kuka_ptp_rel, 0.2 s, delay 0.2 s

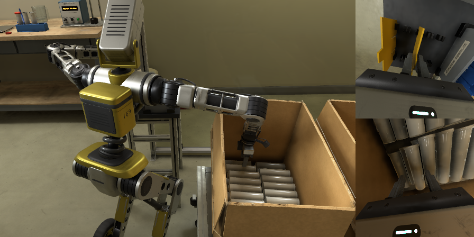R joints 65 75 -112 89 89 -38 80, 344 -435 550, 8 11 -99, -91 -39 -12, 52. L joints 111 70 -110 128 95 -85 82, 339 264 814, 1 0 -100, 42 -91 0, 14. Torso joints 257. Base. Camera -796 -694 1483, 75 41 -51, 46 -89 -4

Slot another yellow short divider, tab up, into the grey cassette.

L: PTP_REL {A1 1.15, A2 0.07, A3 1.14, A4 -0.11, A5 1.65, A6 -1.54, A7 -0.16}
L: GRIP(0.2)
